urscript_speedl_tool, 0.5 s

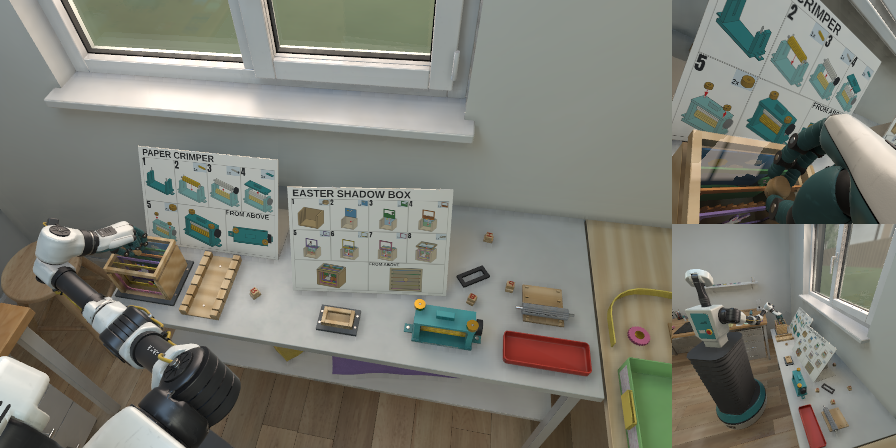R -615 1050 792, 16 98 10, 68 -18 71, 13, tips 14 32 124, 24 59 125, 5 61 125, -10 43 56, -22 41 51. Base. Camera 1202, -6 78 63, 100 7 0

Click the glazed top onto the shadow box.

speedl(in_tool([0.000, -0.003, 0.011, 0.03, 0.06, 0.01]), a=5)
rq_move(255)
set_thumb([0.000, 0.000, 0.000])
set_index([0.000, 0.000, 0.000])
set_middle([0.000, 0.000, 0.000])
set_ring([0.000, 0.000, 0.000])
set_little([0.000, 0.000, 0.000])
set_base([0.000, 0.000, 0.000])
